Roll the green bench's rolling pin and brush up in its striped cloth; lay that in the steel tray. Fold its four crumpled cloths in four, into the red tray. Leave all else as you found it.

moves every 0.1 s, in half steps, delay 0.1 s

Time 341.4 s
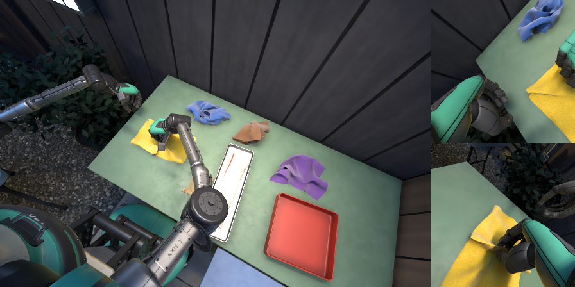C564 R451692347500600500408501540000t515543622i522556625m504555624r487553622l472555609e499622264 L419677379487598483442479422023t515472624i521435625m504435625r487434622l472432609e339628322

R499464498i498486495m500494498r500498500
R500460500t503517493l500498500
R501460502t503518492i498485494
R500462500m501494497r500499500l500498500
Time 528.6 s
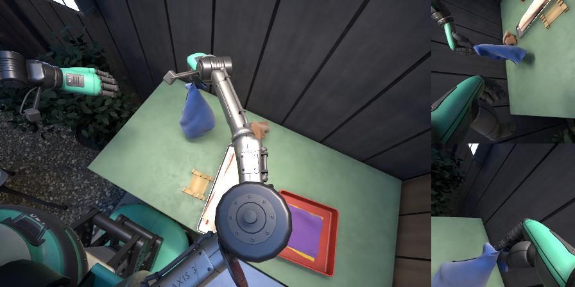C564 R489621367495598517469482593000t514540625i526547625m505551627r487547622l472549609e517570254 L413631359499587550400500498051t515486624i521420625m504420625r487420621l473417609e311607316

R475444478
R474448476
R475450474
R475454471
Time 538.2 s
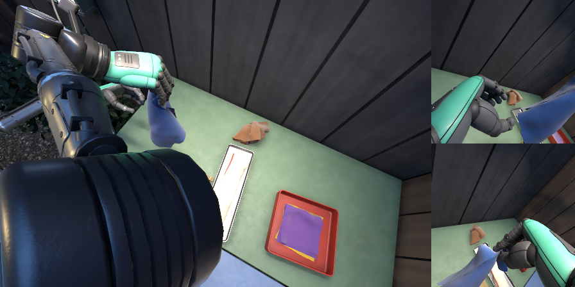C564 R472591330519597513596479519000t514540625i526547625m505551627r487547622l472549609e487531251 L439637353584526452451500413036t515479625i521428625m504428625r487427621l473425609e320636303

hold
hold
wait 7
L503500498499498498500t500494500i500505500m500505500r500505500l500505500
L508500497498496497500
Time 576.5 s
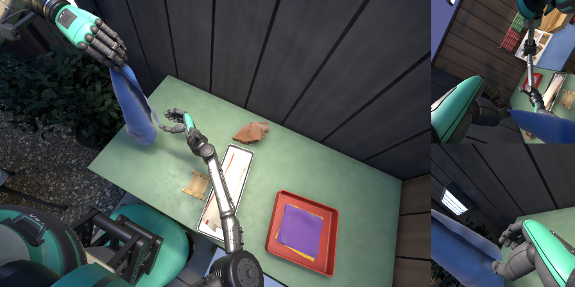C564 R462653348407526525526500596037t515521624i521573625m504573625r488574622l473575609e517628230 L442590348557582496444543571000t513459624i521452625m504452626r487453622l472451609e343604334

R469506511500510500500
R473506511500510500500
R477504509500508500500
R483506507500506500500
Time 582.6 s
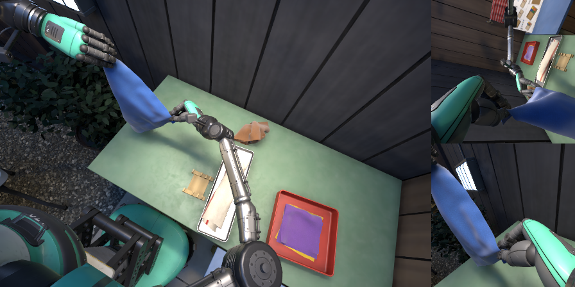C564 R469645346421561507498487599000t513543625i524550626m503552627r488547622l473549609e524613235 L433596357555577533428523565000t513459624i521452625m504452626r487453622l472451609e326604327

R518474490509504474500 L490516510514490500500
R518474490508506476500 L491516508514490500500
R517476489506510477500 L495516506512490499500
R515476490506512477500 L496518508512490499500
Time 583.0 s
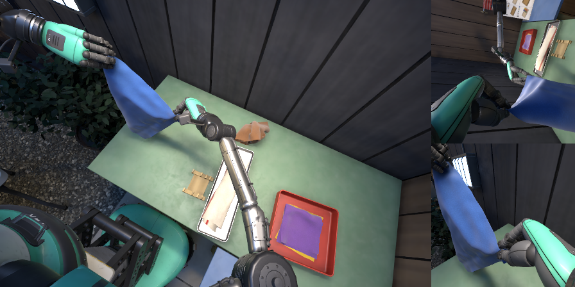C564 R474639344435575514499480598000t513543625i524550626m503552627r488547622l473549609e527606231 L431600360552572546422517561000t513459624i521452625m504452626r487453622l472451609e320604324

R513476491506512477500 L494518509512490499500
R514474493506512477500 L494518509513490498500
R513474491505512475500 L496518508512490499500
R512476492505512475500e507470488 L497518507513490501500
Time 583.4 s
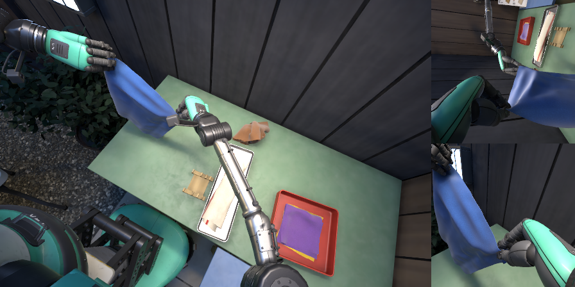C564 R478635342450584523504476597000t513543625i524550626m503552627r488547622l473549609e529599228 L430604362548568556418512556000t513459624i521452625m504452626r487453622l472451609e317604321

R510476493506512477500e505478489 L499520506513490501500
R511474495506512477500 L499520506513490498500
R510474493505514475500 L499520506513490498500
R508472494503514476500 L501522504513490498500
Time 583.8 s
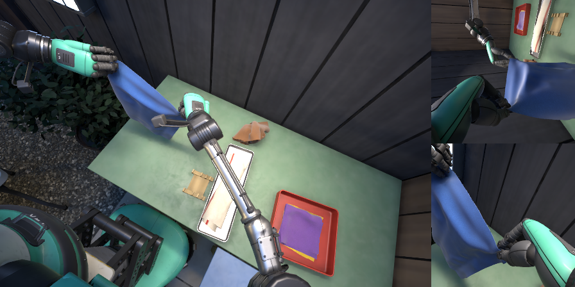C564 R481630341467590529508471596000t513543625i524550626m503552627r488547622l473549609e530594226 L429608364544562565414508551000t513459624i521452625m504452626r487453622l472451609e314604319

R508472494501516477500 L502520506514488500500
R509472496501516477500 L502520506513488501500e495498496
R507472496503516476500 L503522505512490499500
R507472496504514478500 L502522506513490498500
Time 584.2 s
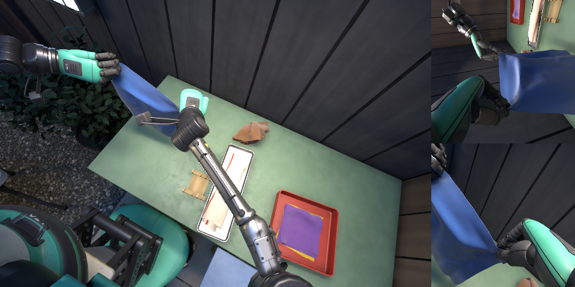C564 R483624340486593534514468594000t513543625i524550626m503552627r488547622l473549609e530592227 L429612365539556573411503545000t513459624i521451625m503451626r487453622l472451609e313604318

R505474497503512479500 L502522506512490499500
R505476497502512482500 L501518504510492500500
R503482498501510487500 L502514503507494500500
R503488498500506490500 L499510503507494500500
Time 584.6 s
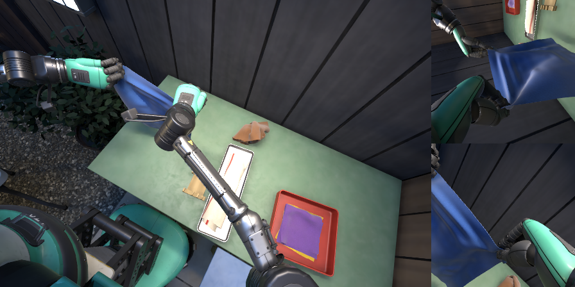C564 R485619340502593537517464591000t514543625i524551626m503552627r488547622l473549609e530591230 L430616366534549580408501539000t513459624i521451625m503451626r487453622l472451609e313606317

R503494498 L499506503
hold
hold
hold
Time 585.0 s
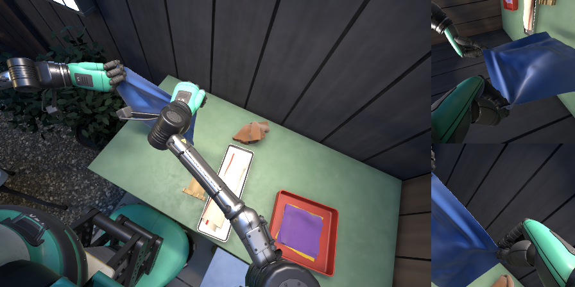C564 R485617339507593537519462591000t514543625i524551626m503552627r488547622l473549609e529590231 L431618366533547582407500537000t513459624i521451625m503451626r487453622l472451609e313607317

hold
hold
hold
hold
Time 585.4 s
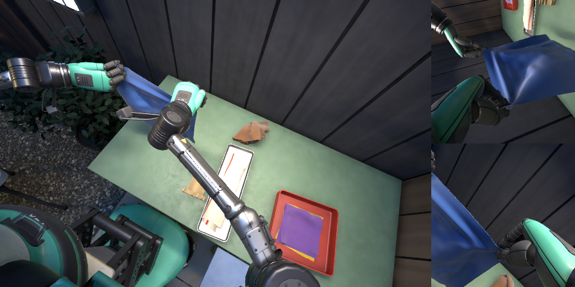C564 R485617339508593537519462591000t514543625i524551626m503552627r488547622l473549609e529590231 L431618366533547582407500537000t513459624i521451625m503451626r487453622l472451609e313607317

hold
hold
hold
hold
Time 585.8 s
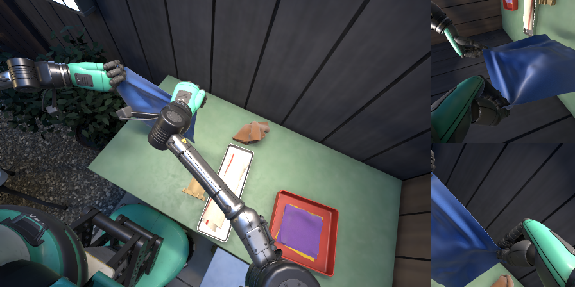C564 R485617339508593537519462591000t514543625i524551626m503552627r488547622l473549609e529590231 L431618366533547582407500537000t513459624i521451625m503451626r487453622l472451609e313607317

hold
hold
hold
hold
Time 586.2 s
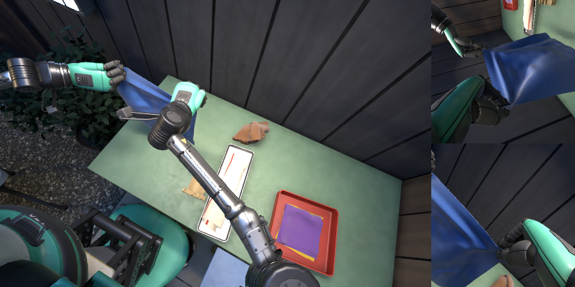C564 R485617339508593537519462591000t514543625i524551626m503552627r488547622l473549609e529590231 L431618366533547582407500537000t513459624i521451625m503451626r487453622l472451609e313607317

hold
R505502504 L500500507
R506502508497500499500 L503502512
R508504516496500501500 L508504519
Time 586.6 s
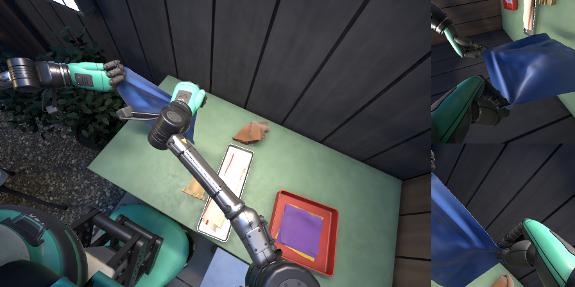C564 R485617340508593537519462591000t514543625i524551626m503552627r488547622l473549609e529590231 L431618367533547582407500537000t513459624i521451625m503451626r487453622l472451609e313608317

R512506521496500501500 L512506521503500501500
R515508526496500501500 L517508525
R516510528493500500500 L519508528
R519510528493500500500e493492522 L519510528502498499500
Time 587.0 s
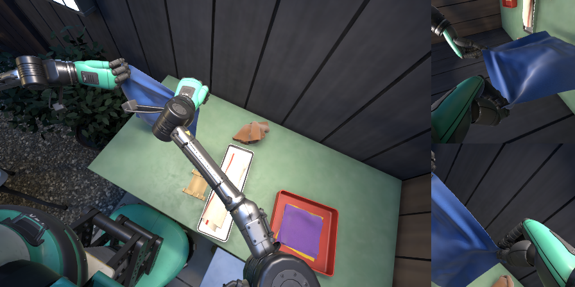C564 R487618344507594534519465592000t514543625i524551626m503552627r488547622l473549609e529590234 L434619370533546583407500537000t513459624i521451625m503451626r487453622l472451609e316610319

R517510529494500502500 L519512528
R517510529494500502500 L518514526504500499500
R516514528 L516514528
R516514528496498501500 L516516528504500499500
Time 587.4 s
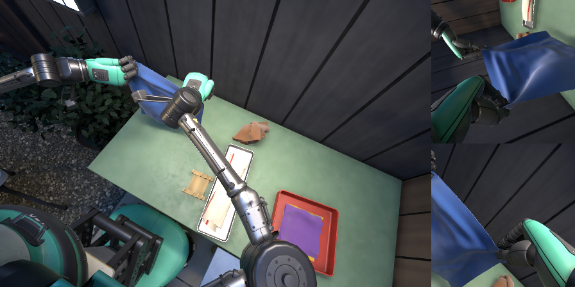C564 R491620349507595530520469593000t514543625i524551626m503552627r488547622l473549609e527589239 L437621375533545583407500537000t513459624i521451625m503451626r487453622l472451609e321613321

R515516526494498502500 L515516526
R516516523 L514516524502500499500
R513516520497500502500 L513514520502500499500
R510512515 L509512513
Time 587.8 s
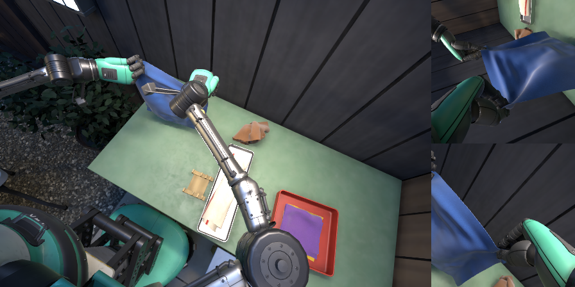C564 R494623354506596527519473594000t514543625i524551626m503552627r488547622l473549609e526590243 L441624381533542584407499537000t513459624i521451625m503451626r487453622l472451609e326615323

R507508510497500499500 L504508509502500499500
L502504506
L499502503
R500500500
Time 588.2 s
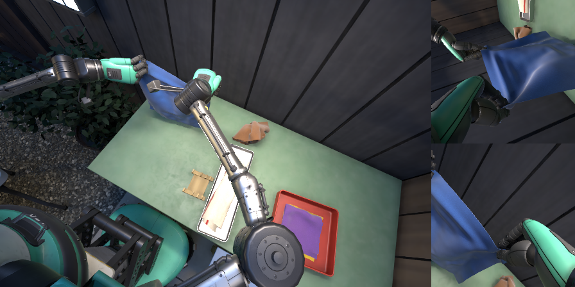C564 R496625357506597525520475595000t514543625i524551626m503552627r488547622l473549609e525591244 L442627384534541585407500537000t513459624i521451625m503451626r487453622l472451609e327617323

hold
hold
hold
hold
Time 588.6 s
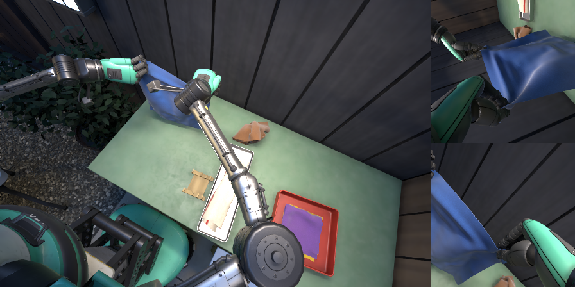C564 R496625357506597525520475595000t514543625i524551626m503552627r488547622l473549609e525591245 L442627384534541585407500537000t513459624i521451625m503451626r487453622l472451609e327617323

R499504496 L498504497
R496508491 L496510491
R494516485501500502500 L494516485502500499500
R491522480 L493522478
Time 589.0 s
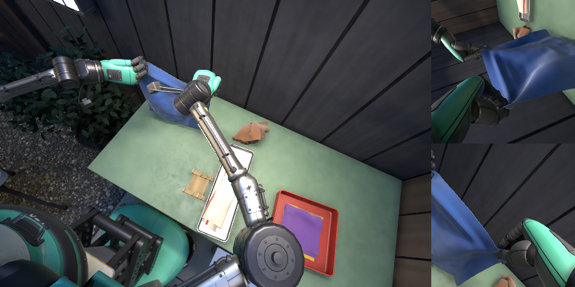C564 R495626357506597525520475595000t514543625i524551626m503552627r488547622l473549609e525591244 L442628383534541585407500537000t513459624i521451625m503451626r487453622l472451609e327617323

R490528475 L489528473
R488528472 L488528472
R484530470500498500500 L484528470
R483530468e509504477 L484528470498500501500
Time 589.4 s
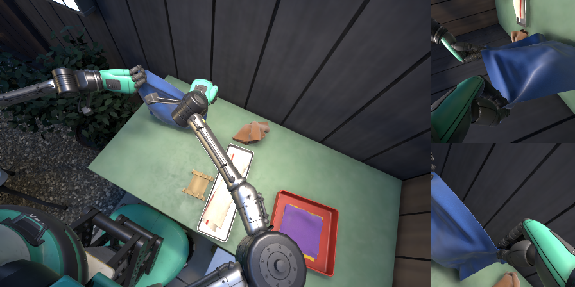C564 R494631353505597525520474594000t514543625i524551626m503552627r488547622l473549609e526594240 L440632379534541585407500537000t513459624i521451625m503451626r487453622l472451609e323619320

R483528468 L483528468
R485528467 L483526468498500501500
R485530467 L485526467498500501500
R485528467 L485526467497498502500
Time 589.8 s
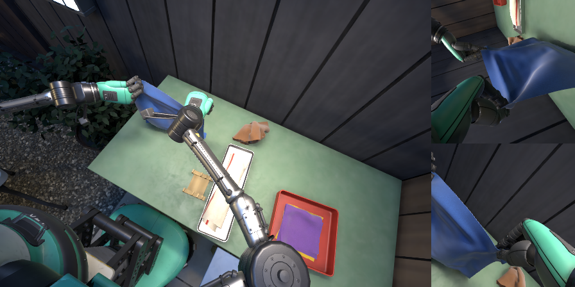C564 R490637346505596526519474595000t514543625i524551626m503552627r488547622l473549609e528595236 L437638372534542584407500537000t513459624i521451625m503451626r487453622l472451609e319621316

R485528467 L483528468497498502500
R485528467500500500500 L483528468496500501500
R485528467 L484528470494500502500
R483528468 L484526470
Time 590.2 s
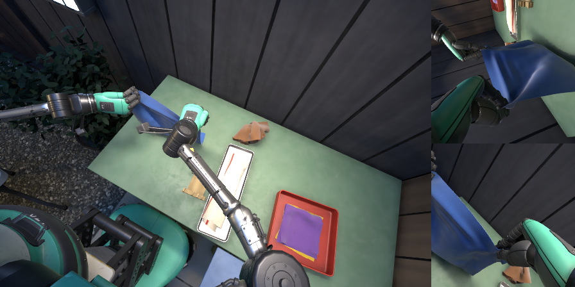C564 R487643339505597526519474595000t514543625i524551626m503552627r488547622l473549609e529598232 L434644366533544584407500537000t513459624i521451625m503451626r487453622l472451609e315622312

R483530468 L484526470495500503500
R485530467 L485528467494500502500
R485530467 L484528470494500502500
R486528468 L483528468494500502500
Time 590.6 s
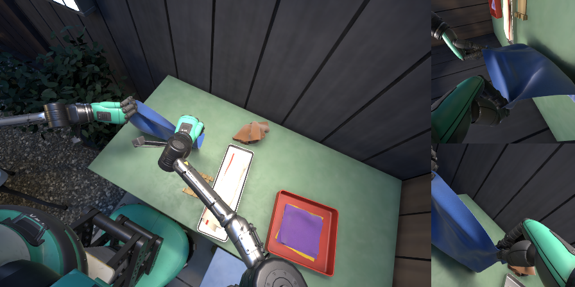C564 R483650332505597526519474595000t514543625i524551626m503552627r488547622l473549609e529601229 L430651358532548582407500537000t513459624i521451625m503451626r487453622l472451609e312622308

R484530470 L484526470495500503500
R484530470e501506487 L484528470495500503500
R485530467 L484528470495500503500
R486528468 L484528470494500502500
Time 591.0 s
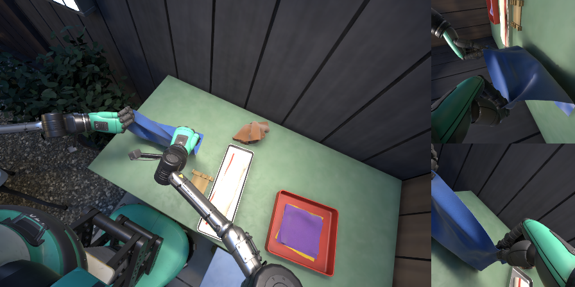C564 R480656325505597526519474595000t514543625i524551626m503552627r488547622l473549609e529603226 L427657352532551580407500537000t513459624i521451625m503451626r487453622l472451609e309622305

R485530467 L484528470
R484528470 L484528470496500501500
R485528471 L485526471495500503500
R489524476 L489522476495498503500
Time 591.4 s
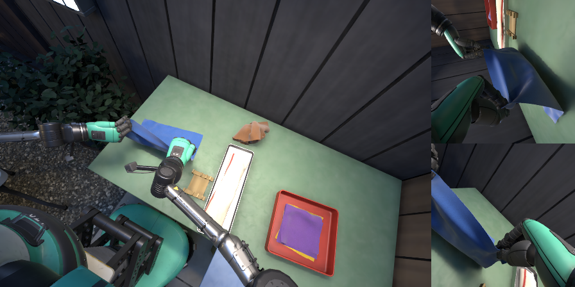C564 R477662319505597526519474595000t514543625i524551626m503552627r488547622l473549609e529606223 L424663345531554578407500537000t513459624i521451625m503451626r487453622l472451609e306622301

R492518481 L490516482
R494512487 L494512487498500501500
R497506492 L496506493
hold
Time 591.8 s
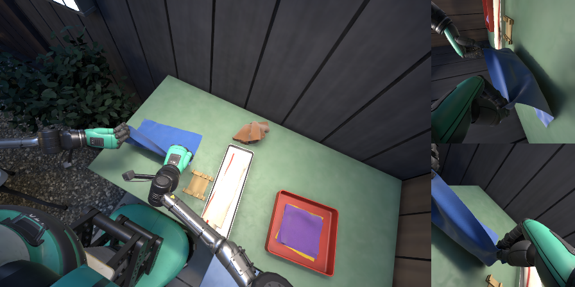C564 R475666315505597526519474595000t514543625i524551626m503552627r488547622l473549609e528608221 L422667341530557577407500537000t513459624i521451625m503451626r487453622l472451609e304622298

hold
hold
hold
hold
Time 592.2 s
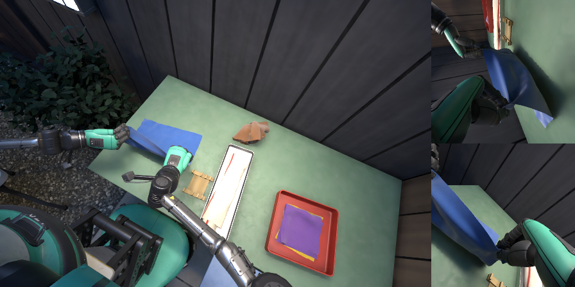C564 R474667315505597525519474595000t514543625i524551626m503552627r488547622l473549609e528608221 L421667341530557577407499537000t513459624i521451625m503451626r487453622l472451609e304622298

hold
R502500506497500499500 L501500504496500501500
R503500512494498502500 L502500511492498503500
R506500523489498502500 L504500517489498505500
R507502529487498502500 L506500520486498505500
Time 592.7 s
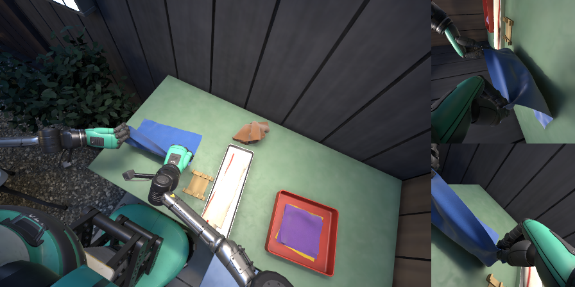C564 R475667316504597524519476595000t514543625i524551626m503552627r488547622l473549609e528608222 L422667342529559575407500536000t513459624i521451625m503451626r487453622l472451609e305621300

R509506535484496501500e497486538 L507502524482496505500
R511506538482496502500 L507502529480496506500
R513506540481496503500 L507504529478496507500
R511508538481496503500 L507504529480496506500
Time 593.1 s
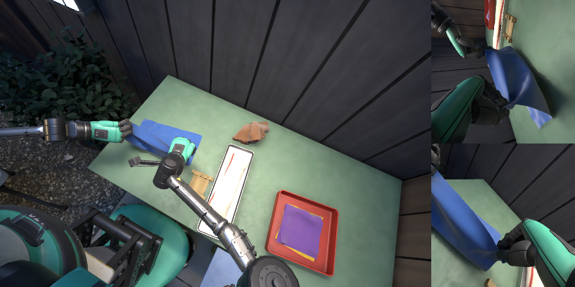C564 R477668322503599513517487598000t514543625i524551626m503552627r488547622l473549609e528605229 L423668347525568569406500534000t513459624i521451625m503451627r487453622l472451609e308620305

R511510538482496502500 L508508526481496503500
R510512539484496501500 L506510527484496501500
R509514538484494501500 L506514527486496500500
R510516537484494501500 L506516527486496500500
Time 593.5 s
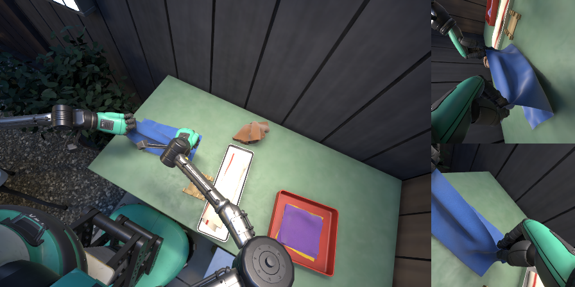C564 R479670329500600501515499599000t514543625i524551626m503552627r488547622l473549609e525604238 L424670351521577560405501531000t513459624i521451625m503451627r487453622l472451609e312621310

R510520537485496503500 L505520525484496501500
R510522537485496503500 L507520524484496501500
R509522535485496503500 L507522524487496502500
R508522533486496500500 L507522524487498502500
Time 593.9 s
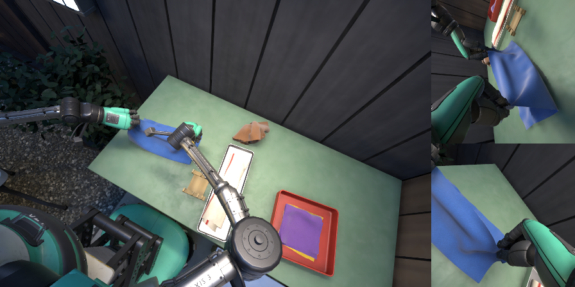C564 R481675337498599488511512599000t514543625i524551626m503552627r488547622l473549609e522605247 L426674357519584551404504528000t513459624i521451625m503451627r487453622l472451609e317622312

R510524532486496500500e475500541 L505522525487498499500
R510524532486496500500 L506524523487498499500
R509526530486498500500 L505526521488496501500
R507528529488498501500 L505526521488496501500
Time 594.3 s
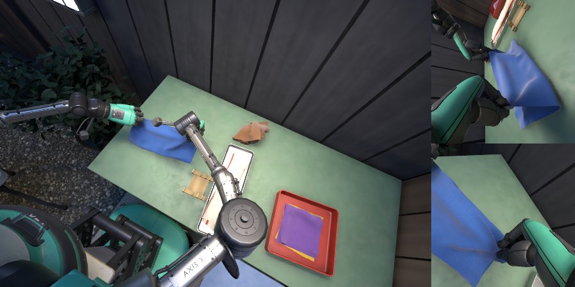C564 R483679343498598478508522597000t514543625i524551626m503552627r488547622l473549609e516605256 L427679362518588544404507526000t513459624i521451625m503451627r487453622l472451609e321625315

R505526525488496501500 L503524519490498500500
R506522523490498500500 L504522517492498498500
R504518517493498500500 L502516511493498500500
R502514511496498501500 L502512506
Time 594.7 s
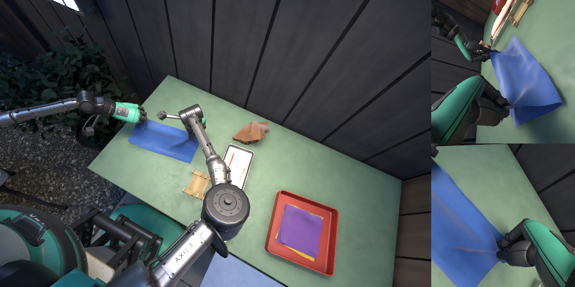C564 R484685349498595468506532595000t514543625i524551626m503552627r488547622l473549609e509608263 L428685366517592536403509523000t513459624i521451625m503451627r487453622l472451609e326627316

L502506503498500501500
hold
hold
hold
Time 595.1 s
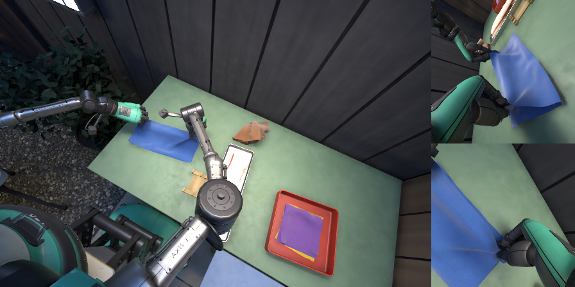C564 R485687350498594466505534594000t514543625i524551626m503552627r488547622l473549609e507609265 L428687367516592534403509523000t513459624i521451625m503451627r487453622l472451609e327628316

hold
R501502502 L498502501
R502506503497500499500 L499506503
R502510506 L501510504497500499500
R502512506497500499500 L501512504
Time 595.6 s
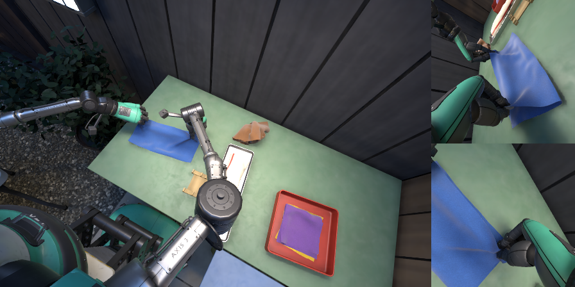C564 R485687351498594466505534594000t514543625i524551626m503552627r488547622l473549609e506609266 L428687367516592535403509523000t513459624i521451625m503451627r487453622l472451609e328628316

R503516508 L500514507497500499500
R503518508497500499500 L500516507
R503516508 L502516506498498501500
R503514508497498499500 L501514504497498502500
